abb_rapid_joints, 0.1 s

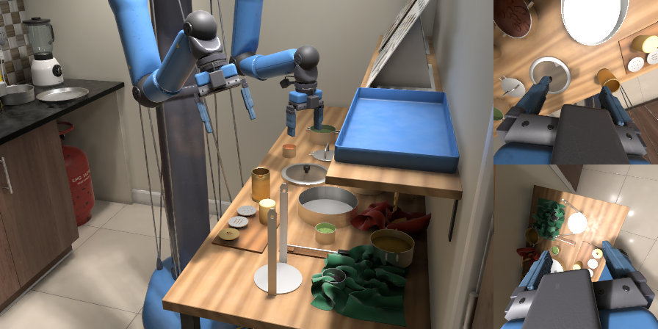R joints -10 8 126 0 -109 34, 506 -140 387, 42 7 -91, -36 -90 -24, 94. L joints 6 -19 127 0 -107 -6, 306 239 231, 0 0 -100, 0 -100 0, 94. Torso joints 845. Base. Camera 1414 -647 740, -78 47 -41, 53 85 -2
T_ROB_R: MoveAbsJ [-10.1,7.7,126.3,-0.1,-109.1,34.5], vmax, fine, tool0;
T_ROB_R: g_MoveTo 94.0;
T_ROB_L: MoveAbsJ [5.8,-19.4,126.8,0.0,-107.4,-5.8], vmax, fine, tool0;
T_ROB_L: g_MoveTo 94.0;
Set_torso [845.0];
Set_base [0.0,0.0,0.0];

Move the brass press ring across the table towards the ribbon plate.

T_ROB_R: MoveAbsJ [-10.1,7.7,126.4,0.0,-109.2,34.5], vmax, fine, tool0;
T_ROB_L: MoveAbsJ [5.8,-19.5,126.9,0.0,-107.4,-5.8], vmax, fine, tool0;
